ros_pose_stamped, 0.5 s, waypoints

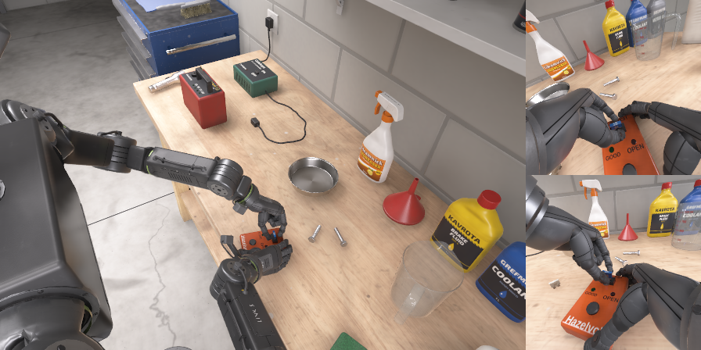R 453 62 19, 23 67 -71, 95 -30 2, 81, tips 16 -21 98, 19 98 99, 5 98 100, -9 97 98, -24 90 84. L 486 68 47, -9 -39 -91, -98 17 2, 8, tips 13 -25 105, 13 -54 105, 5 -36 62, -8 -34 54, -18 -32 49. Camera 203 -371 794, 35 61 -71, 87 -49 0
right_pose: {position: {x: 0.4531, y: 0.0621, z: 0.0186}, orientation: {x: -0.742, y: -0.550, z: -0.316, w: 0.218}}
right_gripper: {position: 0.0806}
right_thumb: {thumb_x: 0.0158, thumb_y: -0.0206, thumb_z: 0.0981}
right_index: {index_x: 0.0191, index_y: 0.0980, index_z: 0.0988}
right_middle: {middle_x: 0.0046, middle_y: 0.0981, middle_z: 0.1003}
right_ring: {ring_x: -0.0093, ring_y: 0.0975, ring_z: 0.0985}
right_little: {little_x: -0.0238, little_y: 0.0904, little_z: 0.0837}
left_pose: {position: {x: 0.4864, y: 0.0681, z: 0.0468}, orientation: {x: 0.631, y: -0.748, z: 0.125, w: 0.164}}
left_gripper: {position: 0.0079}
left_thumb: {thumb_x: 0.0126, thumb_y: -0.0247, thumb_z: 0.1045}
left_index: {index_x: 0.0128, index_y: -0.0539, index_z: 0.1051}
left_middle: {middle_x: 0.0053, middle_y: -0.0365, middle_z: 0.0615}
left_ring: {ring_x: -0.0081, ring_y: -0.0338, ring_z: 0.0539}
left_little: {little_x: -0.0176, little_y: -0.0324, little_z: 0.0493}

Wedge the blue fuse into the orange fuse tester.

right_pose: {position: {x: 0.4528, y: 0.0627, z: 0.0139}, orientation: {x: -0.745, y: -0.546, z: -0.314, w: 0.218}}
right_thumb: {thumb_x: 0.0085, thumb_y: 0.0071, thumb_z: 0.1051}
right_index: {index_x: 0.0167, index_y: 0.0791, index_z: 0.1048}
right_middle: {middle_x: 0.0047, middle_y: 0.0891, middle_z: 0.1023}
right_ring: {ring_x: -0.0091, ring_y: 0.0811, ring_z: 0.1031}
right_little: {little_x: -0.0238, little_y: 0.0903, little_z: 0.0838}
left_pose: {position: {x: 0.4875, y: 0.0706, z: 0.0494}, orientation: {x: 0.609, y: -0.786, z: 0.063, w: 0.083}}
left_gripper: {position: 0.0080}
left_thumb: {thumb_x: 0.0126, thumb_y: -0.0240, thumb_z: 0.1045}
left_index: {index_x: 0.0126, index_y: -0.0535, index_z: 0.1050}
left_middle: {middle_x: 0.0052, middle_y: -0.0366, middle_z: 0.0619}
left_ring: {ring_x: -0.0081, ring_y: -0.0339, ring_z: 0.0546}
left_little: {little_x: -0.0175, little_y: -0.0330, little_z: 0.0490}
